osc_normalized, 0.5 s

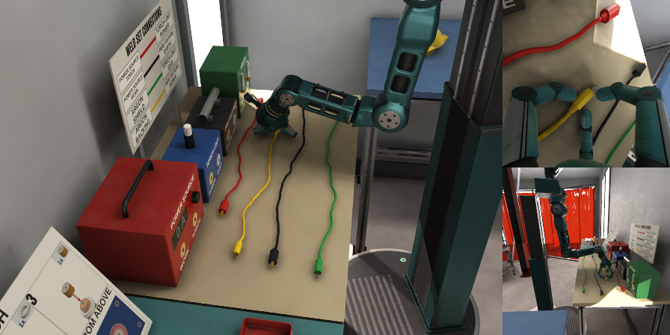R 371 -251 12, -21 -60 -78, -95 -9 32, 34, tips 0 -25 136, 22 13 136, -22 13 136. Base. Camera 543 1099 943, -5 -78 -62, -99 10 -5

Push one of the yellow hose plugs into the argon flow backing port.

[0.000, -0.002, -0.017, 0.000, 0.000, 0.000, 0.53, 0.000, 0.000, 0.000, 0.000, 0.000, 0.000, 0.000, 0.000, 0.000, 0.000, 0.000, 0.000]
